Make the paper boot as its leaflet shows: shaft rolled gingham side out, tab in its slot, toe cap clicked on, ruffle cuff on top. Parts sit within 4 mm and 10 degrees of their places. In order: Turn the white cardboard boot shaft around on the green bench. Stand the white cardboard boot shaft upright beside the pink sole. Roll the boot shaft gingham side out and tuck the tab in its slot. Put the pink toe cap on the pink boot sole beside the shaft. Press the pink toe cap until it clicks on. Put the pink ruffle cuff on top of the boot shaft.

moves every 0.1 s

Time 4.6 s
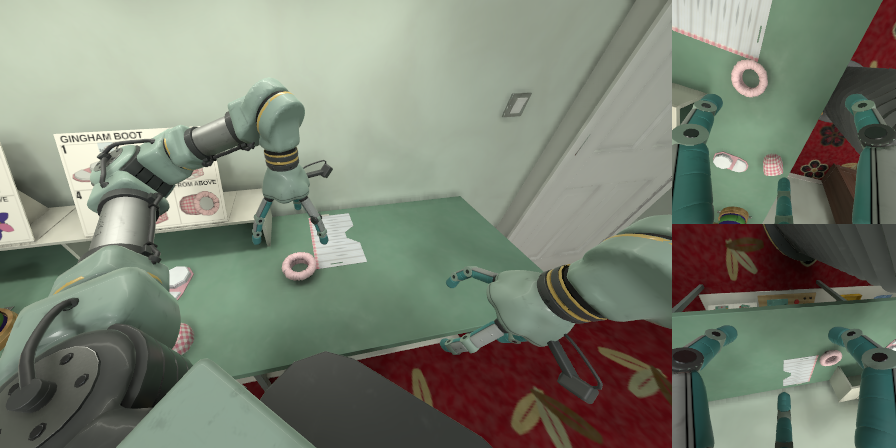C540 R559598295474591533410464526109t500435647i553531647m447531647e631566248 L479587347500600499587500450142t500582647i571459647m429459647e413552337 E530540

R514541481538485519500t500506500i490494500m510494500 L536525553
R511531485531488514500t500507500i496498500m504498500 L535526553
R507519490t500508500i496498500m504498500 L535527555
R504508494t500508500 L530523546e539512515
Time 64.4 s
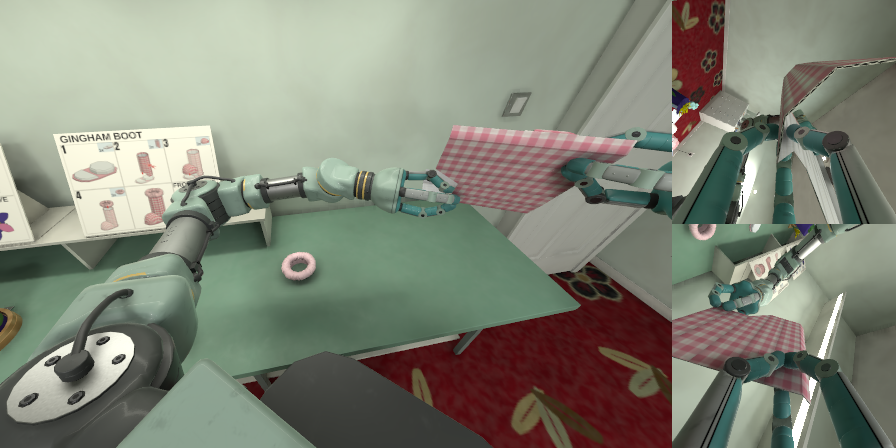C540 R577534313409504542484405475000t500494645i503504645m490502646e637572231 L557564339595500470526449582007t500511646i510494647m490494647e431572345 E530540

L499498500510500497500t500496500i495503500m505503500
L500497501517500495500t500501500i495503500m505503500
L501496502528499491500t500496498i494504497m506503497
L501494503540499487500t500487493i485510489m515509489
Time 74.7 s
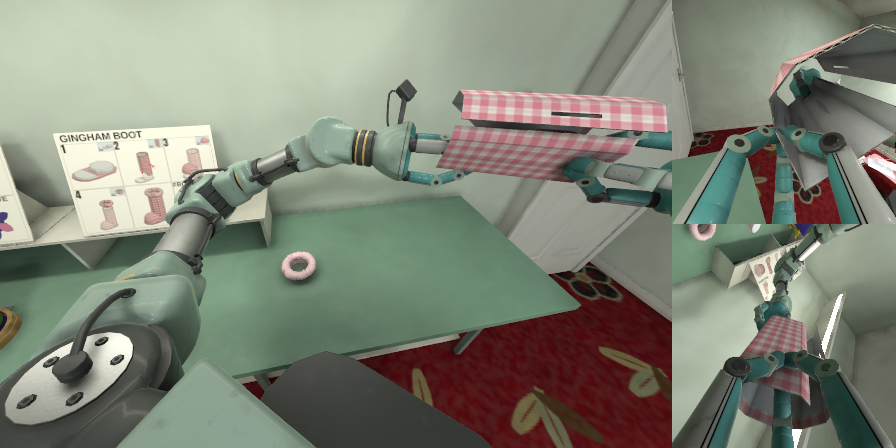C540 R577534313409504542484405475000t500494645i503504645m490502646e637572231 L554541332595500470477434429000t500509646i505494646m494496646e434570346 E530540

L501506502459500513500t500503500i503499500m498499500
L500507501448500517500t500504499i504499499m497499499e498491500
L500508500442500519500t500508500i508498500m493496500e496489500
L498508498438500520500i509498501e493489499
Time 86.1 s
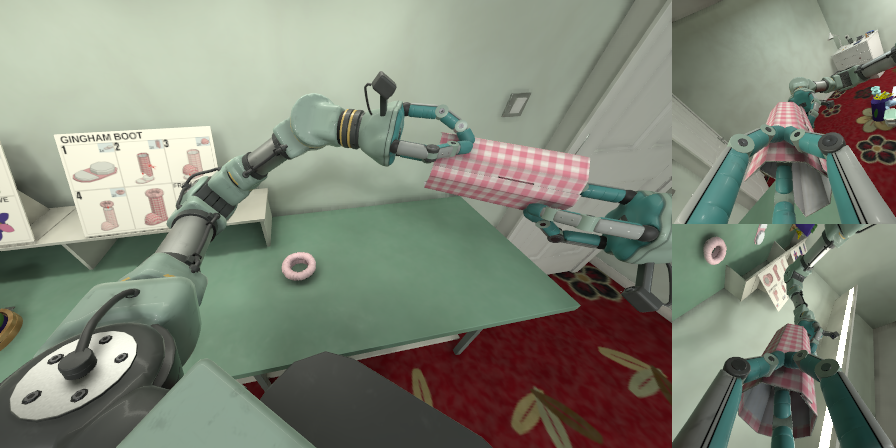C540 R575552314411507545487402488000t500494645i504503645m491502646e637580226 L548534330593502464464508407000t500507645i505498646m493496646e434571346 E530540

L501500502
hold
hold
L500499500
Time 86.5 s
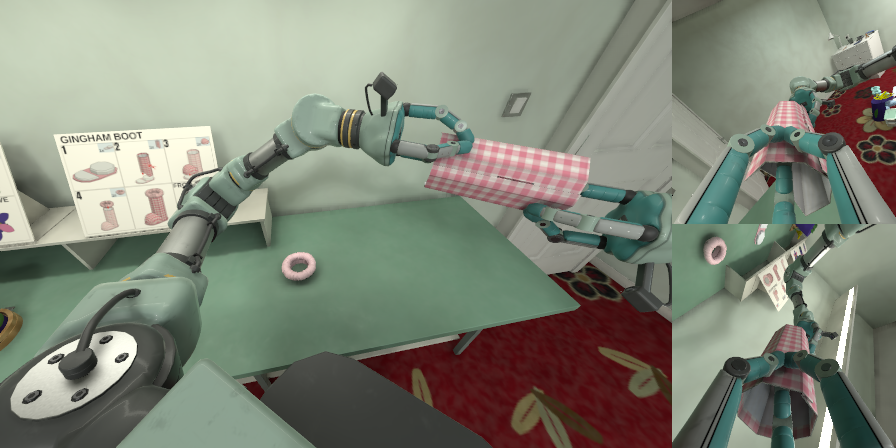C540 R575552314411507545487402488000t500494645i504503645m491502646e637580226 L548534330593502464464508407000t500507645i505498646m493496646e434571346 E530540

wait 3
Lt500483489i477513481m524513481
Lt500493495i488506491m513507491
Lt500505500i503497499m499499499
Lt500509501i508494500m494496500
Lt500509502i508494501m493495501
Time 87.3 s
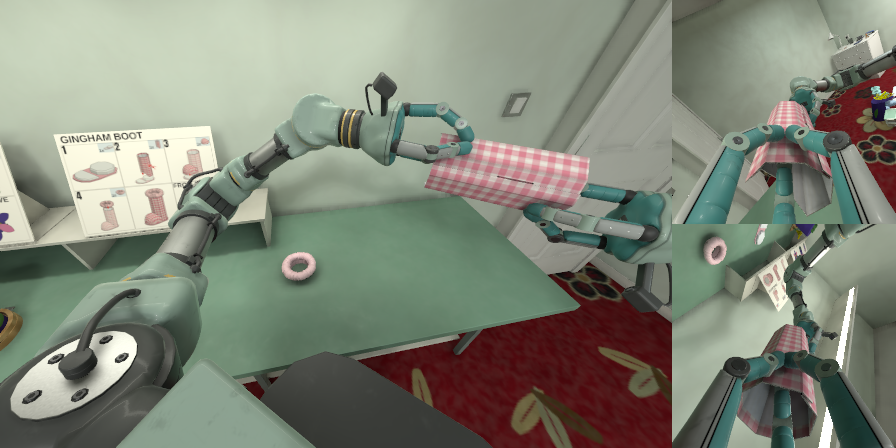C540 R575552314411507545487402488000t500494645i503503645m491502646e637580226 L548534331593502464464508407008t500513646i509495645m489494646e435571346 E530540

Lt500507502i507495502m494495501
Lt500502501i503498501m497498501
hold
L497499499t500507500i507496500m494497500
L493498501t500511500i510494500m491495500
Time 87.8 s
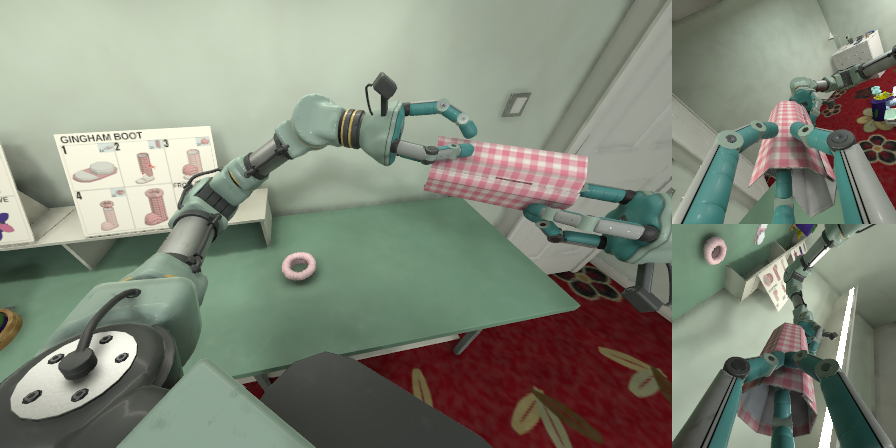C540 R575552314411507545487402488000t500494645i503503645m491502646e637580226 L548534331593502464464508407019t500518647i515492647m485491647e435571346 E530540

L485498504
L476497508
L469497511
L463497513
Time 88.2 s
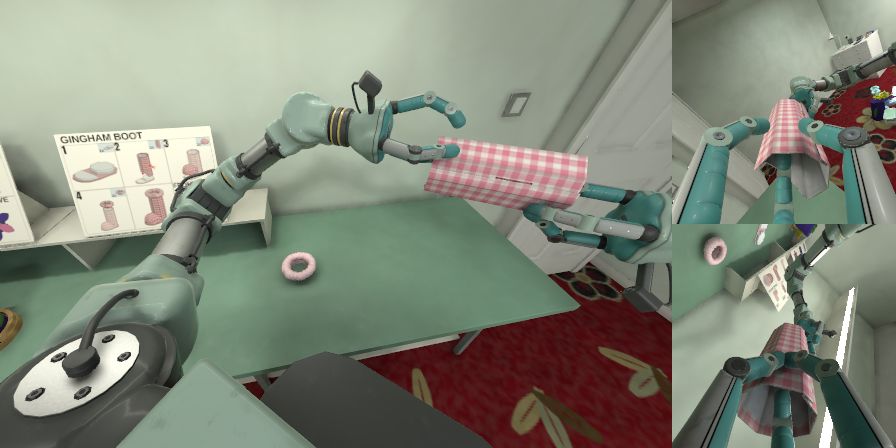C540 R575552314411507545487402488000t500494645i503503645m491502646e637580226 L543534333593502464464508407039t500528647i523486647m477486647e430572344 E530540

R502500498501500497500 L460500513499500503500t500507500i506497500m494496500
R507503496504500493500 L456505512497499509500t500515500i513492500m487492500
R516508493510499484500 L453514510494498518500t500522500i520489500m480489500
R527514489516497474500 L449524507491497529500t500525500i522487500m478487500
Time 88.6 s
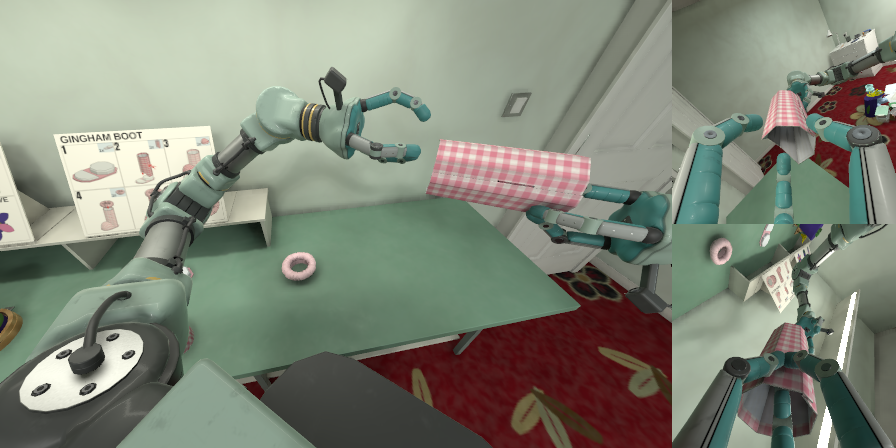C540 R577553313411510545481403485000t500494645i503503645m491502646e638579225 L530535337593507465465503406064t500541647i534480647m466480647e420571340 E530540

R537520486522495465500 L447533504489494537500t500517499
R544524484525493459500 L445539503488492543500
R548526483526490456500 L444541502488489545500m496498499
R549526482526487454500 L444542502488486546500t500501500
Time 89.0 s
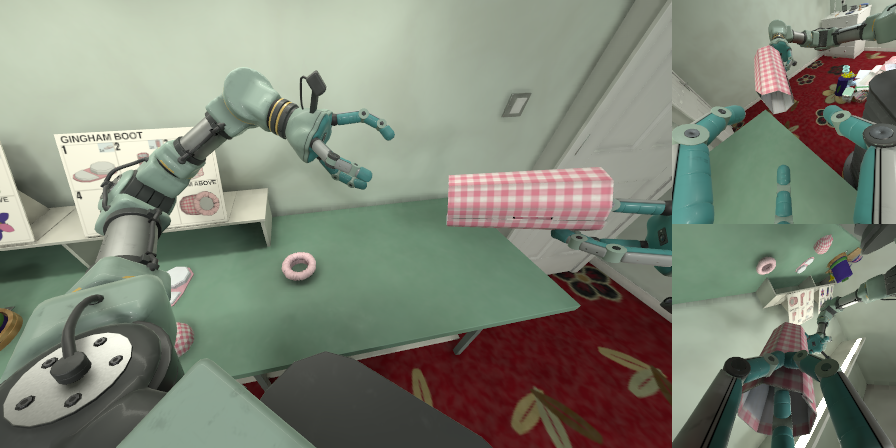C540 R589560310417533545449423462000t500494645i503503645m491502646e640573220 L514547339586540468475479405099t500558646i549471647m451471647e408561335 E530540

R549527482525483454500 L444543502489483545500
R549527482523479453500 L444543502491480545500
R549527482521476454500 L444543502493478544500
R549527483519474454500 L444543502496476544500
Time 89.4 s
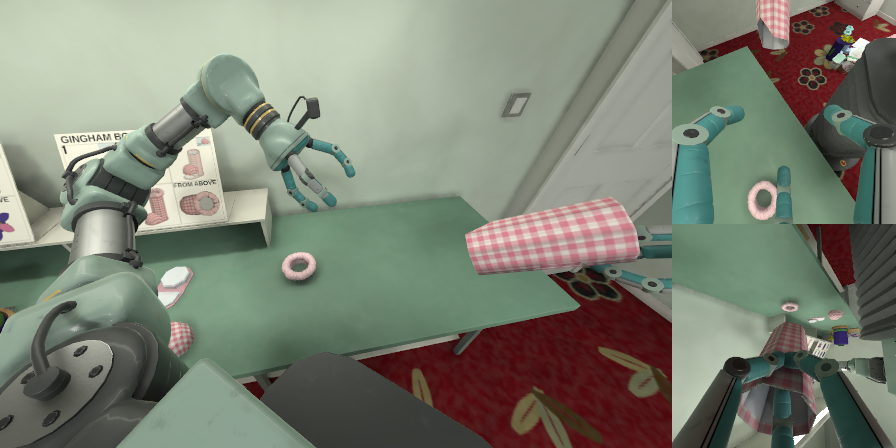C540 R604570305431559542432466436000t500494645i503503645m491502646e642565216 L497562340565572477506465407100t500558647i550471647m450471646e402555331 E530540

R548527483517471456500 L445544502498475543500
R549527483515469456500 L445544501500473542500
R548527482512466457500 L447543501502472540500
R548527482510464458500 L448542501505472538500
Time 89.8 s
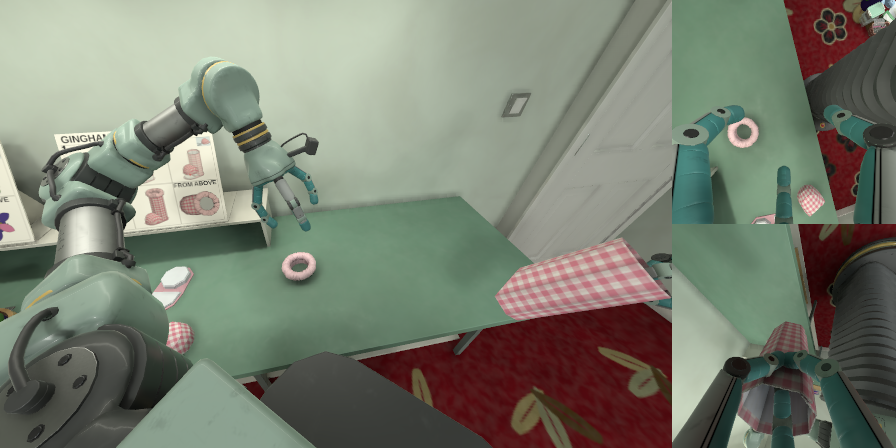C540 R619579300451579536449507414000t500494645i503503645m491502646e642558213 L479576341533594489545474414100t500558647i550471647m450471646e400552329 E530540

R548528483507463459500 L454537501506475533500
R548528483504461460500 L463530500506480526500
R548528483501460462500 L475520500505486517500
R548528483497458463500 L486511499503492510500
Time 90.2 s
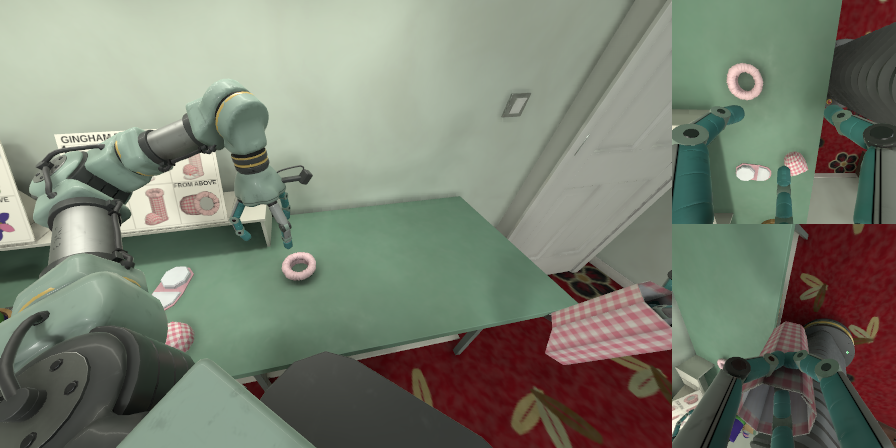C540 R635588295475593527493526404000t500494645i503503645m491502646e642554212 L466587342504600498568496427100t500558647i550471647m450471646e399551328 E530540

R547528483494458465500
R545527484492458467500
R539524486491463471500 L499499499
R531519489492470477500
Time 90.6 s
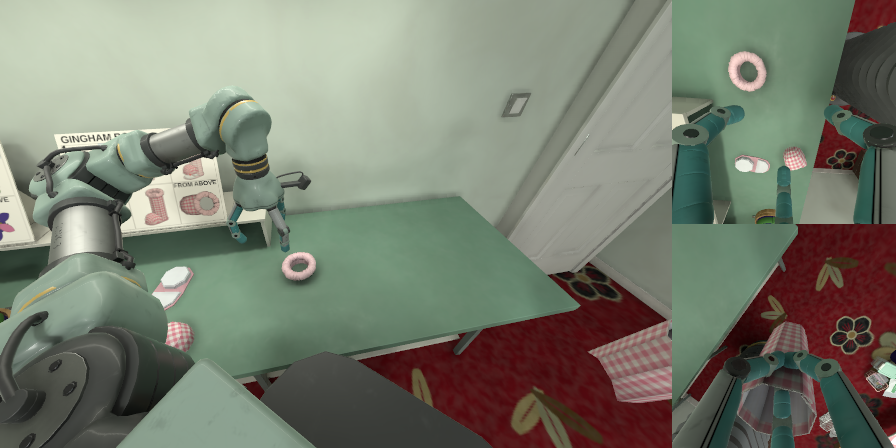C540 R648596290498599516536516408000t500494645i503503645m491502646e642551212 L465588342500600500571500429100t500558647i550471647m450471646e399551328 E530540

R521512492494480484500
R512506495
R505502497499495496500
R501500498
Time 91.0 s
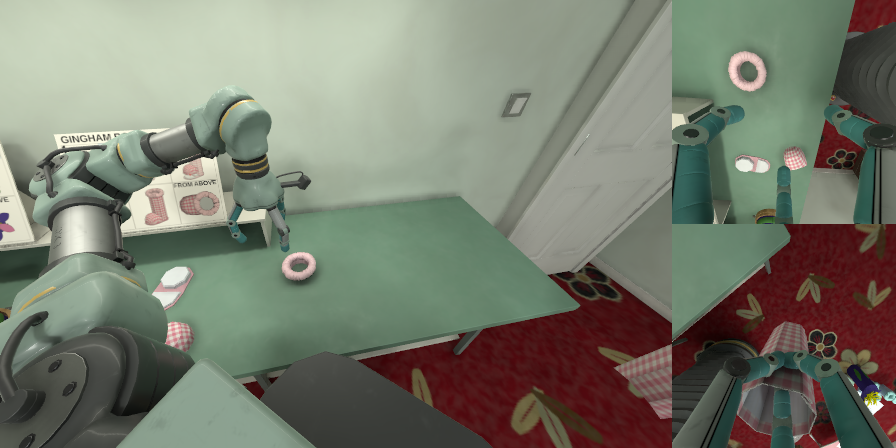C540 R655601288512599511557502418000t500494645i503503645m491502646e642550211 L465588342500600500571500429100t500558647i550471647m450471646e399551328 E530540

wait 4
L500499499
L500500499
hold
hold
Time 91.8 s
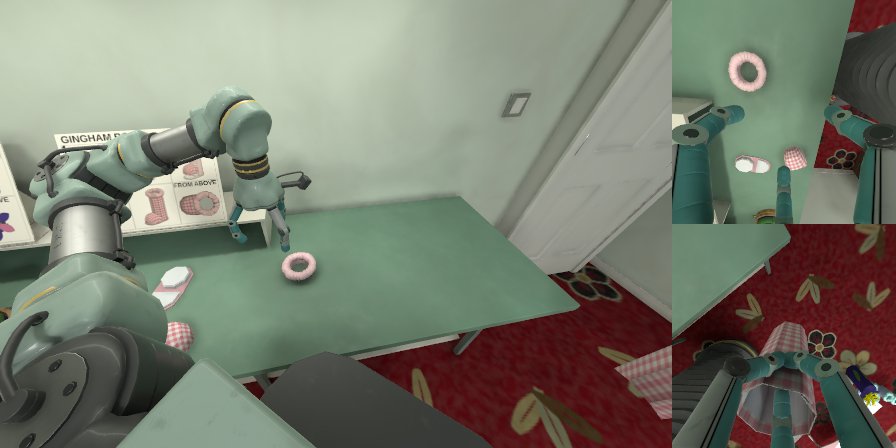C540 R655601288512599511557502418000t500494645i503503645m491502646e642550211 L465588342500600500571500429100t500558647i550471647m450471646e399551329 E530540

hold
hold
B500502504
B499506510
B499511519
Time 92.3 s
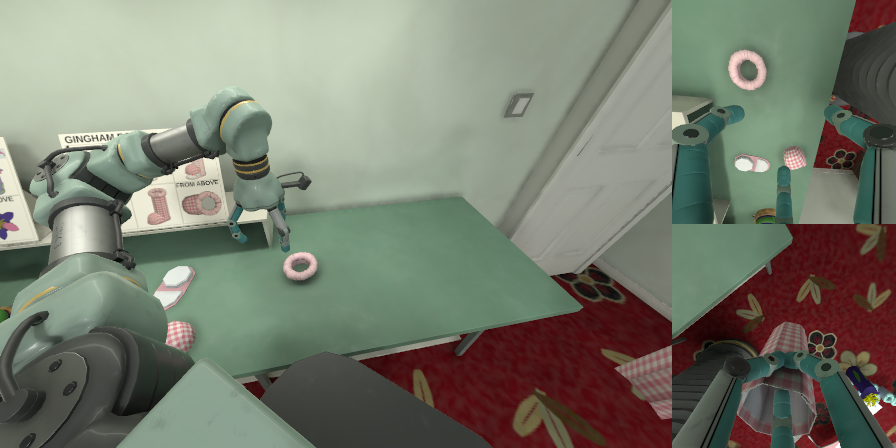C540 R655601288512599511557502418000t500494645i503504645m491502646e641550212 L465588342500600500571500429100t500558647i550471647m450471646e398551328 E530540

B499515527
B498519535
B497524541
B496528548
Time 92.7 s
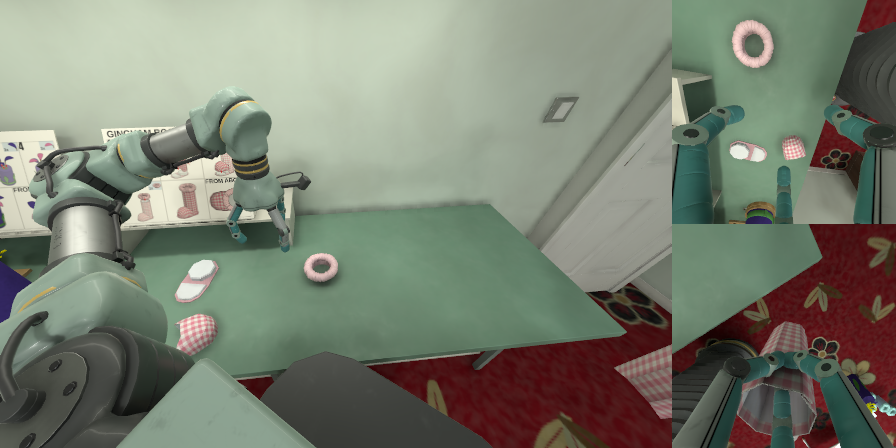C540 R655601288512599511557502418000t500494645i503504645m491502646e640550214 L464588342500600500571500429100t500558647i550471647m450471646e395551327 E530540

B496531555
B495534562
B495538568
L498499500 B494541573
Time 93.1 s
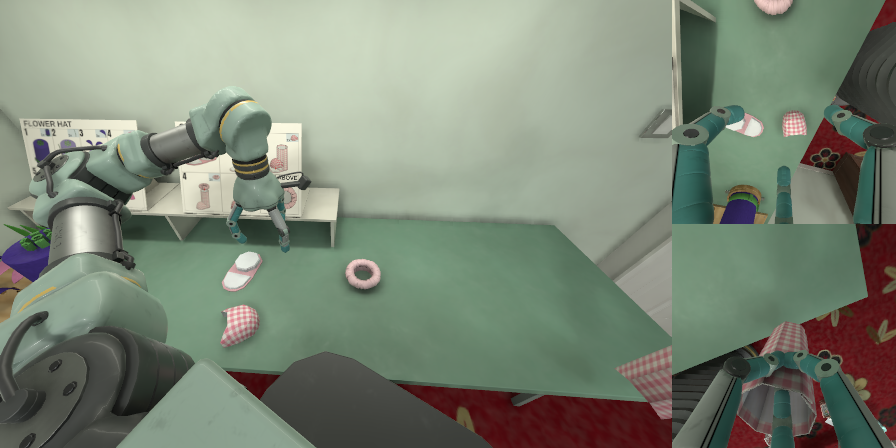C540 R655601288512599511557502418000t500494645i503504645m491502646e641550211 L465588342500600500571500429100t500558647i550471647m450471646e398551329 E530540

B494543578
B493545581
B492547584
B492549587
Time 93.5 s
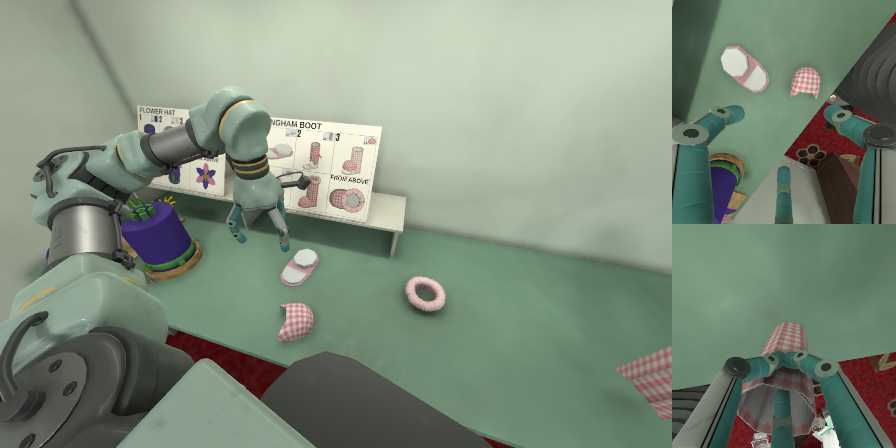C540 R655601288512599511557502418000t500494645i503504645m491502646e641550211 L464588342500600500571500429100t500558647i550471647m450471646e398551328 E530540

B492550589
B492551590
B491551590
B492550590
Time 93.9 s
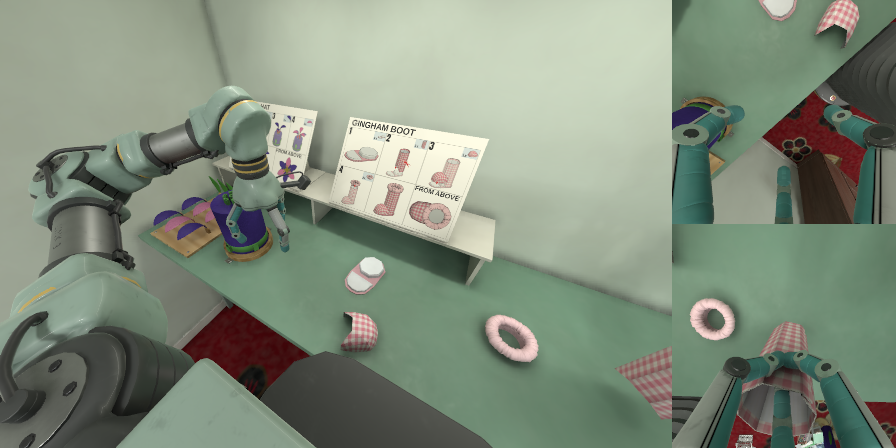C540 R655601288512599511557502418000t500494645i503504645m491502646e639550216 L464588342500600500571500429100t500558647i550471647m450471646e393551326 E530540

B492549589
B492548587
B492547585
B493546581
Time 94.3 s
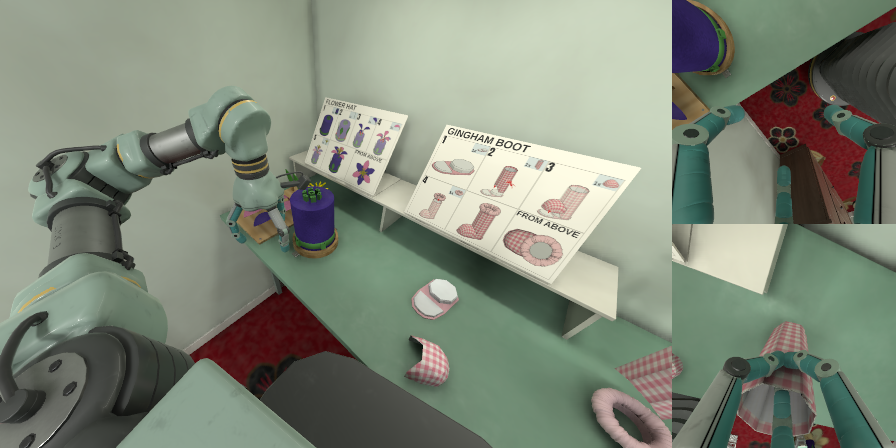C540 R655601287512599511557502418000t500494645i503504645m491502646e642550210 L465588342500600500571500429100t500558647i550471647m450471646e399551328 E530540

B493544577
B494541572
B495537568
B495534562
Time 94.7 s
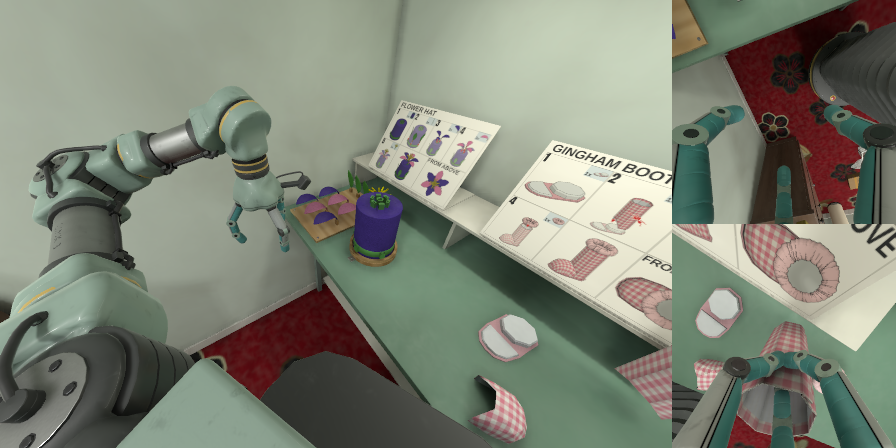C540 R655600288512599511557502418000t500494645i503503645m491502646e643550211 L465589342501600500571499429100t500558647i550471647m450471646e400551328 E530540

B495531556
B496528549
B498524542
B498519534
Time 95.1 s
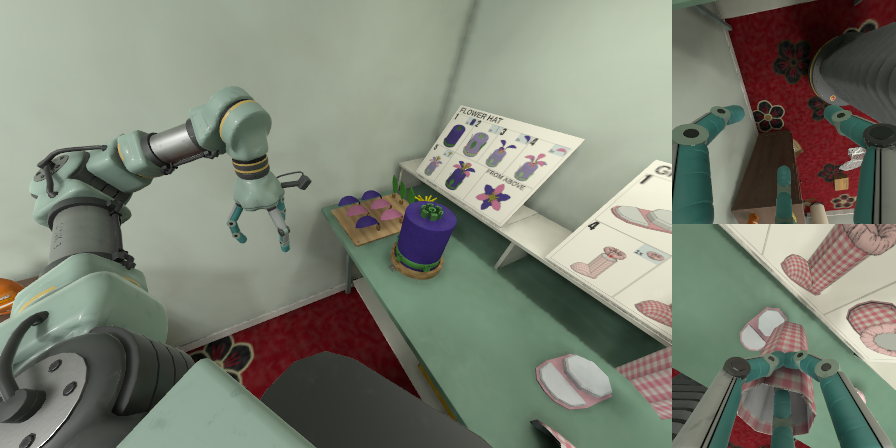C540 R655600288512599511557502418000t500494645i503503645m491502646e643550211 L465588342500600500571500429100t500558647i550471647m450471646e400551328 E530540

B498515526
B499510519
B500506511
hold
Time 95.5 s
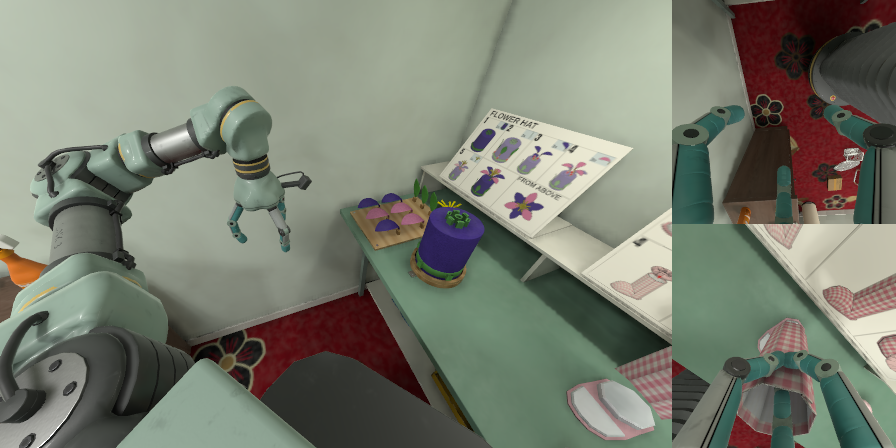C540 R655600288512599511557502418000t500494645i503503645m491502646e643550211 L465588342500600500571500429100t500558647i550471647m450471646e400551328 E530540

hold
hold
hold
hold
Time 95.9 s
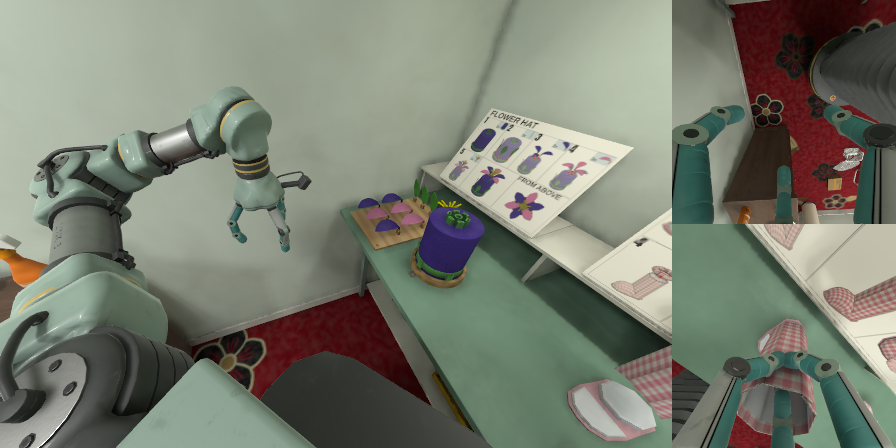C540 R655601288512599511557502418000t500494645i503504645m491502646e642550211 L465588342500600500571500429100t500558647i550471647m450471646e399551329 E530540

hold
E495500
E476500
E445500
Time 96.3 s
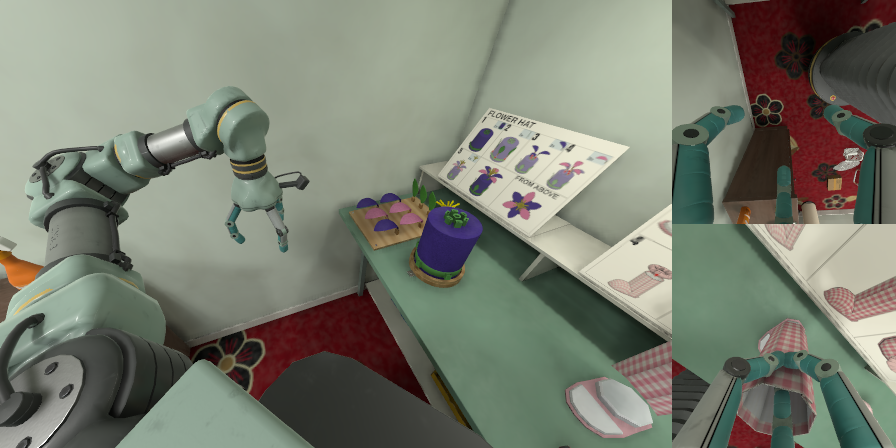C540 R654601291512599511559502419000t500494645i503504645m491502646e642550214 L462588341500600500572500431100t500558647i550471647m450471646e397551326 E529540

E410500
E379500
E356500
Rt500518488i478487481 E344500
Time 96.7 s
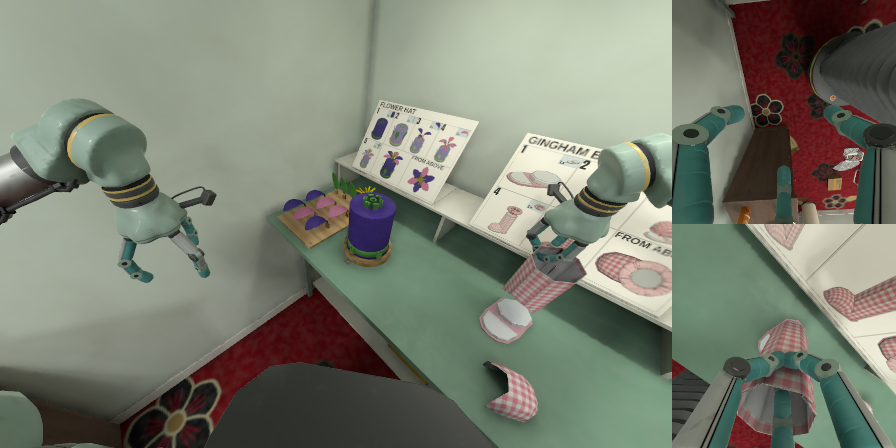C540 R615601348506599515587502451000t500494645i503504645m491502646e636550273 L419588315500600500594500466100t500558647i550471647m450471646e366551275 E505540

E344500
Rt500517488i479488481 E357500
E382500
Rt500516488 E416500
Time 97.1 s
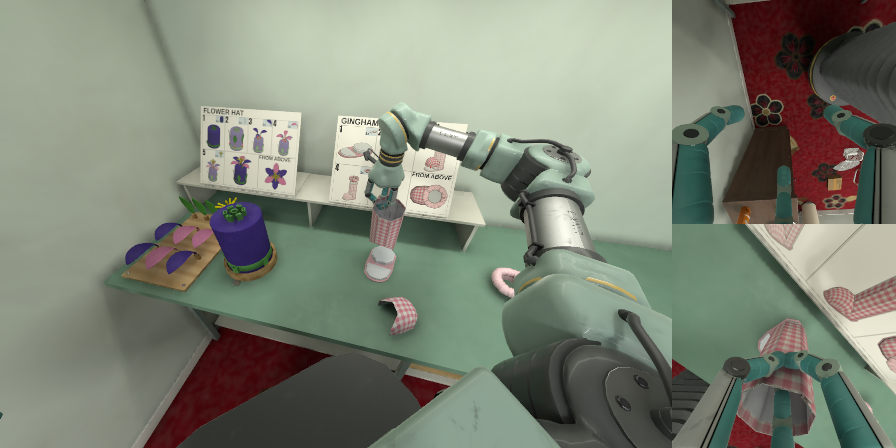C540 R526601390496599516600502509000t500494645i504504644m491502646e586550341 L384588252500600500597500526100t500558647i550471647m450471646e364551188 E470540

Rt500515488i480489482
hold
Rt500514488i480490482m527488479
hold
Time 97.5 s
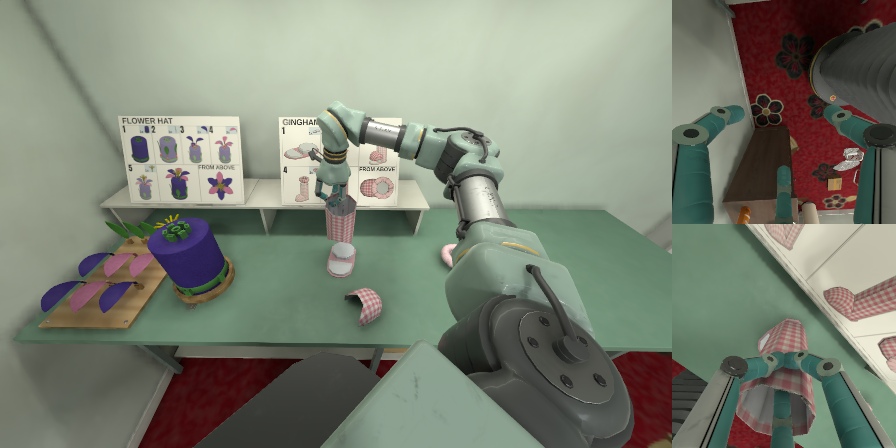C540 R499601392494599515597502525000t500494643i504503644m491502646e566550353 L382588232500600500591500542100t500558647i550471647m450471646e372551166 E460540

Rt500514489i481491483
Rt500514490i481492484
Rt500513490i481493484
R501500499t500514490i480492484
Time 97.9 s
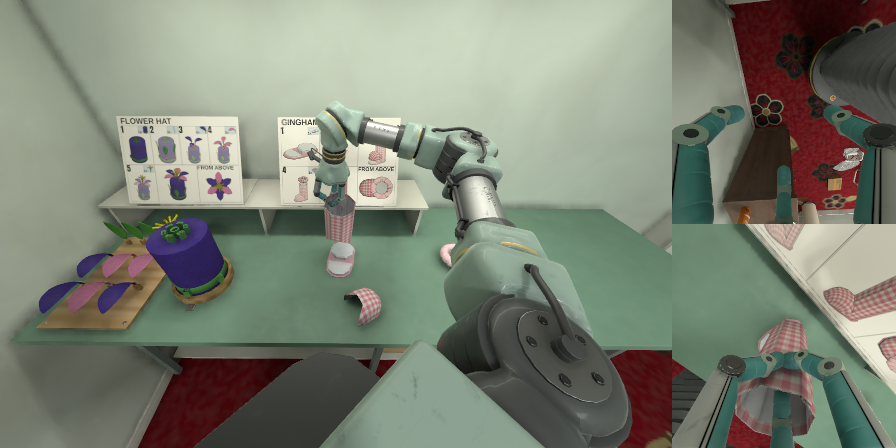C540 R499601392494599515597502526000t500493642i504503643m491501645e566550353 L382588232500600500591500542100t500558647i550471647m450471646e372551166 E460540

R501505499t500516490i480491484
R502511499i479490484
R503520499500499500500t500517491i479489484
R503524499
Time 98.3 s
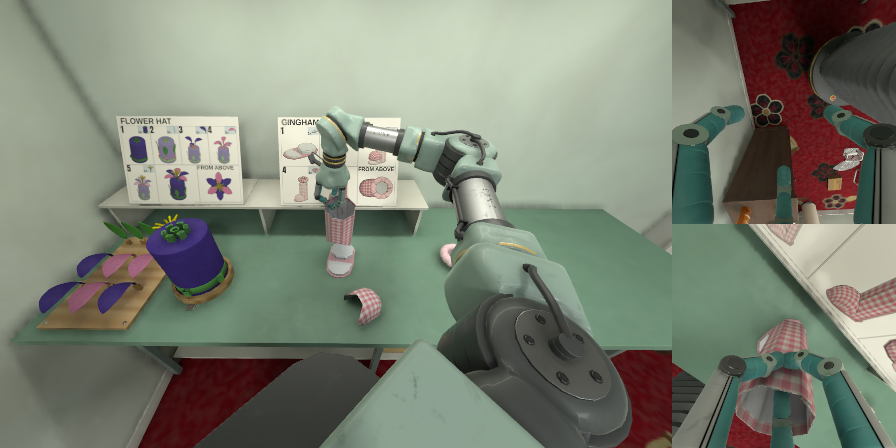C540 R499603392494599515597502526000t500493643i504503643m491501645e566552353 L382588232500600500591500542100t500558647i550471647m450471646e372551166 E460540

R503524499t500518490i478488483
R502519499
Rt500518489
Rt500518489i478487482
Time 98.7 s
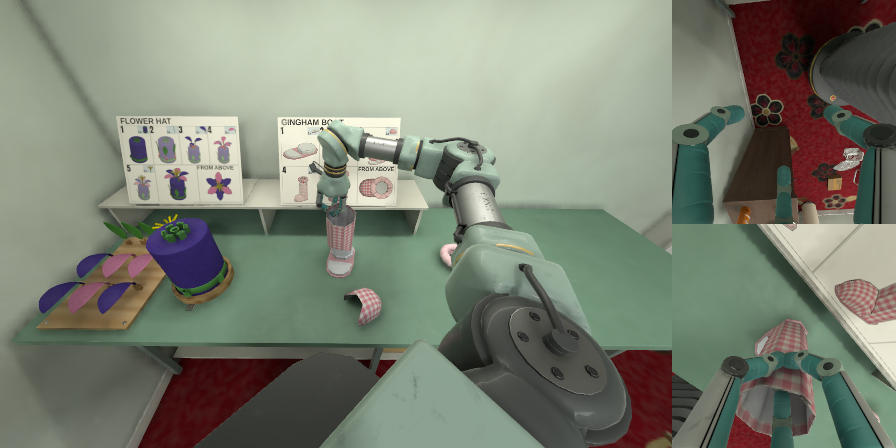C540 R499610392494599515596502526000t500494644i504503644m491502645e567555353 L382588232500600500591500542100t500558647i550471647m450471646e372551166 E460540

R501501499t500517489i478488482
Rt500518489i478486482m528488480
Rt500519489
hold
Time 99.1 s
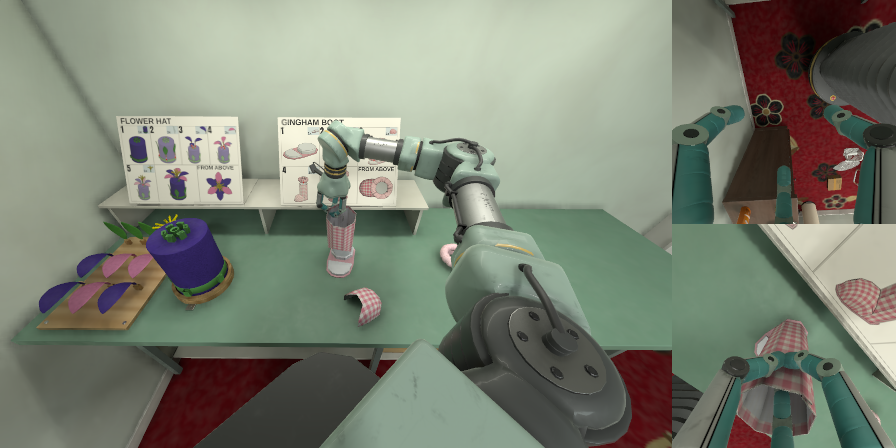C540 R499611392494599515596502526000t500494644i504504644m491502646e567555353 L382588232500600500591500542100t500558647i550471647m450471646e372551166 E460540

R501499499500499500500
R501501500499499499500m528487479
R500504500499498498500
R500508501498498496500
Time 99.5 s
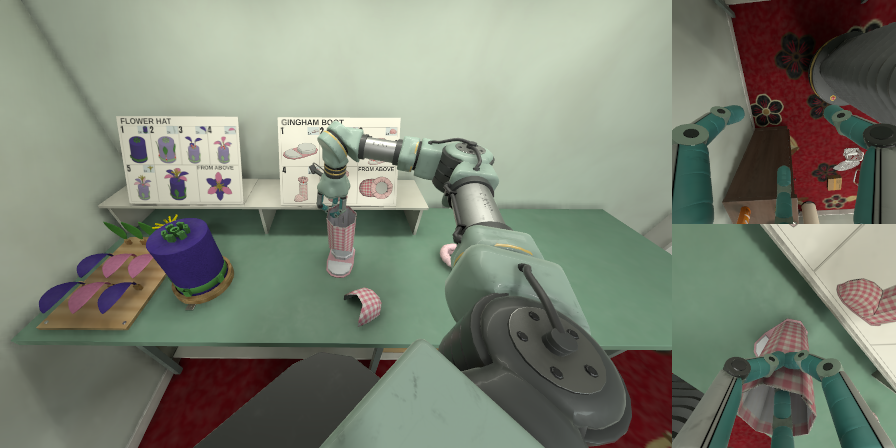C540 R499612392495599514596501528000t500495645i504504644m491502646e567555353 L382588232500600500591500542100t500558647i550471647m450471646e372551166 E460540

R500511501498498496500
R501512501498498497500
R501512501498499498500
R501511501
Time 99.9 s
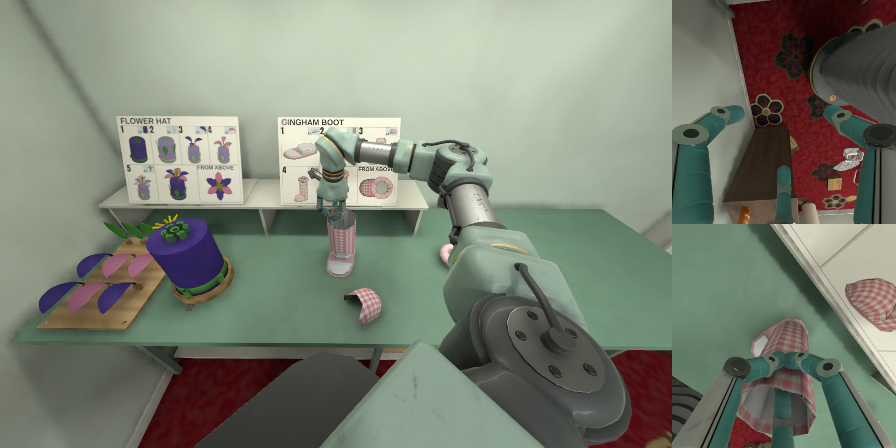C540 R500615393498599512596499529000t500495645i504504644m491502646e565556354 L382588232500600500591500542100t500558647i550471647m450471646e372551166 E460540

R501510501
R501508502
R501506503
R501503506499500500500
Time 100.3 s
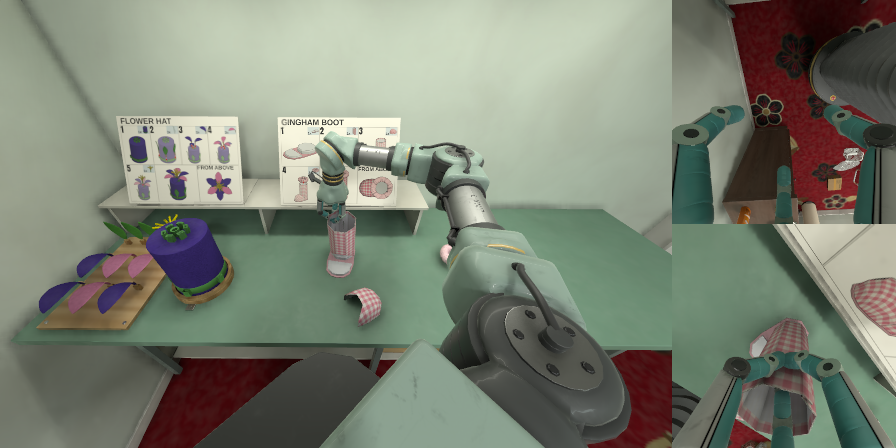C540 R500618394498599511596499529000t500495645i504504644m491502646e564558354 L382588232500600500591500542100t500558647i550471647m450471646e372551166 E460540

R502502508497500501500
R503502511494500501500
R504502513492500502500
R504502515490500502500
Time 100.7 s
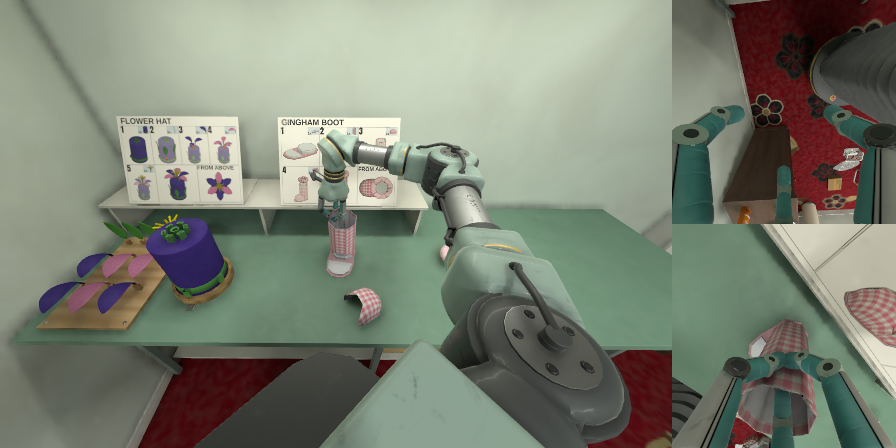C540 R500619397497600505596501529000t500495645i504504644m491502646e562558355 L382588232500600500591500542100t500558647i550471647m450471646e372551166 E460540

R504503516489500502500
R504503516489500502500
R503503515490500502500
R503503512491500502500
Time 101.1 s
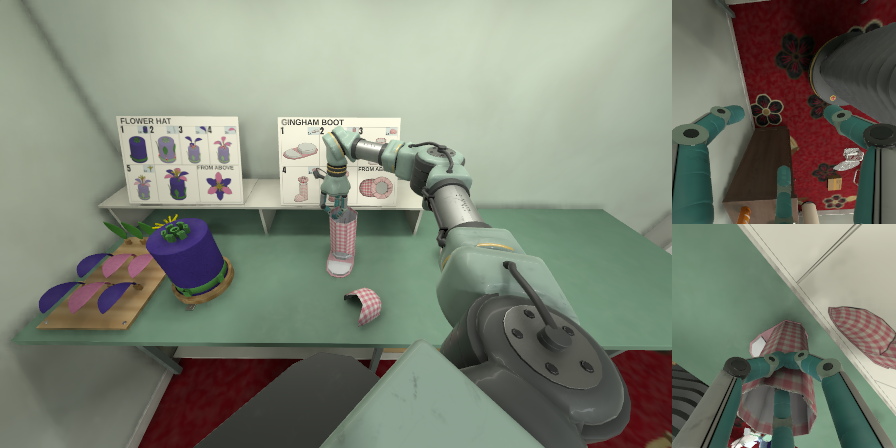C540 R501620402495600493595507529000t500495645i504504644m491502646e556558356 L382588232500600500591500542100t500558647i550471647m450471646e372551166 E460540

R502504509493500502500
R502504505495500501500
hold
R501503500
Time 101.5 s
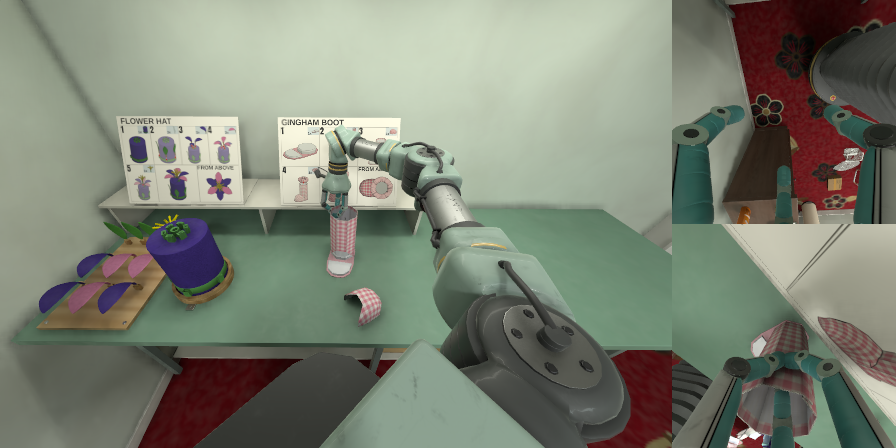C540 R501621404494599488595510528000t500495645i504504644m491502646e551559357 L382588232500600500591500542100t500558647i550471647m450471646e372551166 E460540

hold
hold
R501502499
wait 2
R501499499
hold
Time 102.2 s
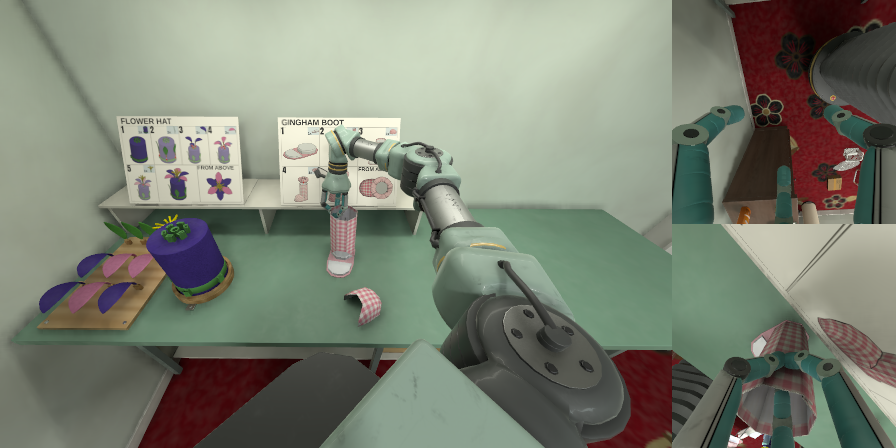C540 R501621404494599488595510528000t500495645i504504644m491502646e550559357 L382588232500600500591500542100t500558647i550471647m450471646e372551166 E460540

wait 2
R501499499
hold
Rt500518488
Rt500517488i478486481
Ri479487482
Rt500510492i485491488m521491485
Rt500497498i500500497m507499495
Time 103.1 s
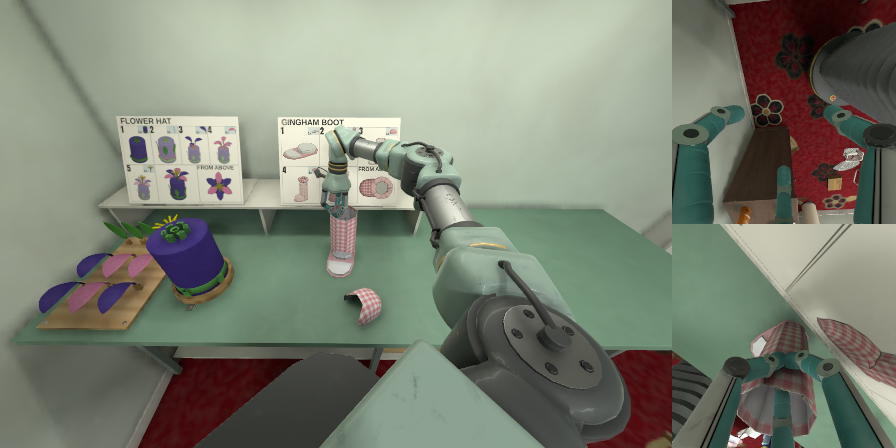C540 R501621404494599488595509528000t500494644i504504644m491502646e550559356 L382588232500600500591500542100t500558647i550471647m450471646e372551166 E460540

Rt500486501i512507502m495506500
Rt500485502i513509503m493508501
Rt500486504i512508504m493508502
Rt500495502i506503502m495504501
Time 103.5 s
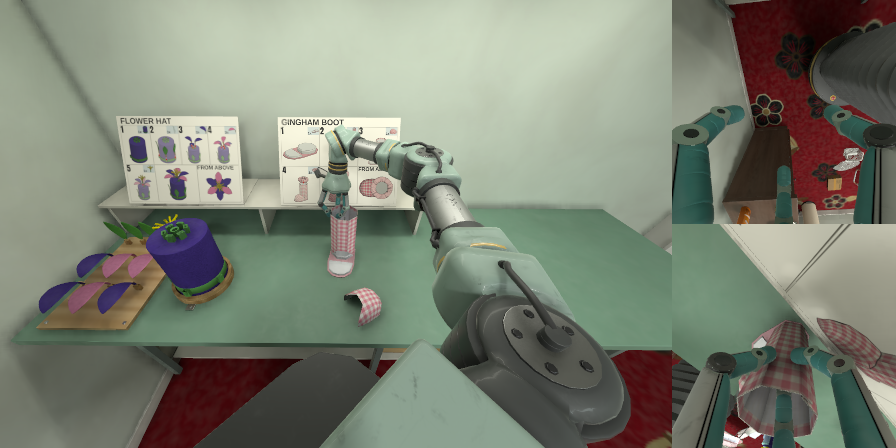C540 R501621404494599488595509528021t500480646i515511646m485509646e551559356 L382588232500600500591500542100t500558647i550471647m450471646e372551166 E460540

R501496499t500500501i502500501m499501501
R501493499t500503500i500499500
R501485499i499499500m501499500
R501476498i499499500
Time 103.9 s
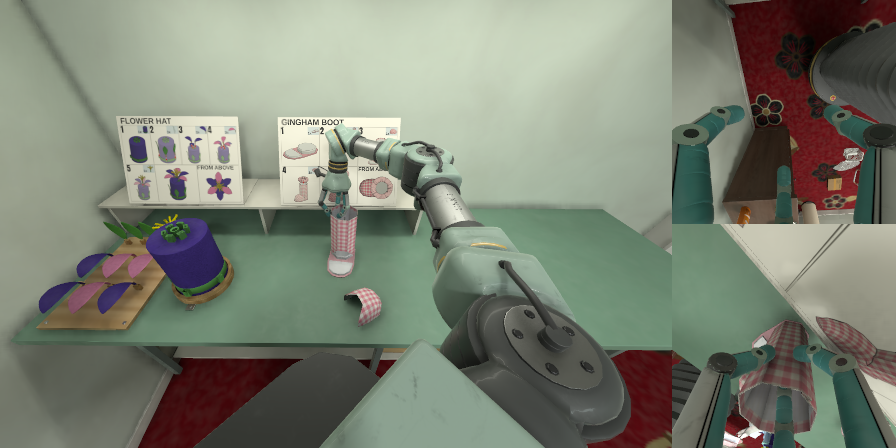C540 R502620404494599488595509528023t500480647i517511647m484510647e551558356 L382588232500600500591500542100t500558647i550471647m450471646e372551166 E460540

R501468497t500501500i499499500
R502463494500501500500t500497500i503501500m497502500
R507463486500504499500t500489500i510505500m489506500
R514464475500508499500t500480500i517509500m482510500
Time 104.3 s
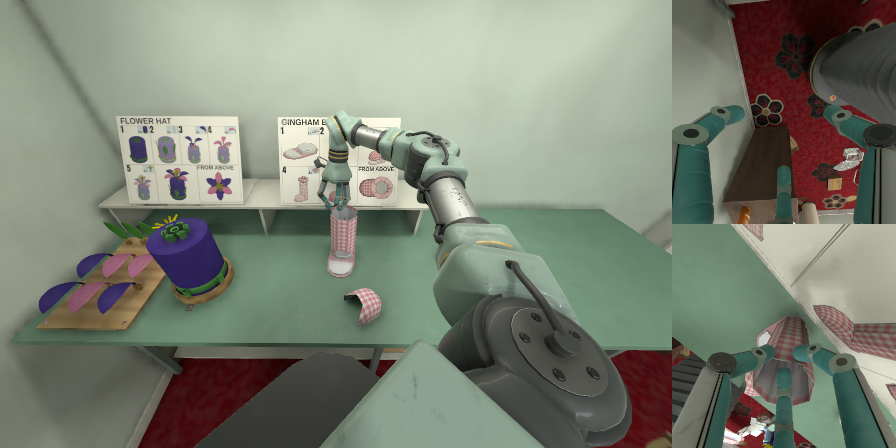C540 R502612403494599488596509528024t500480647i517511647m483510647e552553356 L382588232500600500591500542100t500558647i550471647m450471646e372551166 E460540

R522468459500513499500t500476500i522512500m478513500
R529471447500517498500t500473500i525514500m476514500
R533478437501520498500t500473500i525514500m475514500
R536484433501521498500t500478499i521512499m479512499
